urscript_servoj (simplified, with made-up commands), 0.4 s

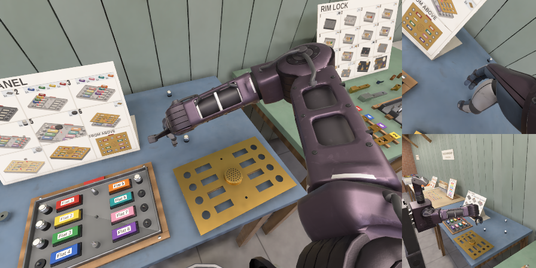R joints 97 34 -121 108 45 -57 92, 530 -84 69, 0 0 -100, 100 5 0, 33, tips 12 17 104, 20 62 105, 6 62 105, -8 34 56, -18 33 50. Torso joints 688. Base. Camera 124 -30 556, 61 -24 -76, -36 -93 0
servoj([1.6934, 0.5957, -2.1046, 1.8874, 0.7849, -0.9902, 1.6082])
rq_move(152)
set_thumb([0.012, 0.017, 0.104])
set_index([0.020, 0.062, 0.105])
set_middle([0.006, 0.062, 0.105])
set_ring([-0.008, 0.034, 0.056])
set_little([-0.018, 0.033, 0.050])
set_torso([0.688])
set_base([0.000, 0.000, 0.0000])

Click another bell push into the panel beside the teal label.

servoj([1.6402, 0.6636, -2.1326, 1.7323, 0.7786, -0.8663, 1.5168])
rq_move(153)
set_middle([0.005, 0.061, 0.105])
set_ring([-0.009, 0.033, 0.056])
set_little([-0.017, 0.033, 0.050])
set_torso([0.698])
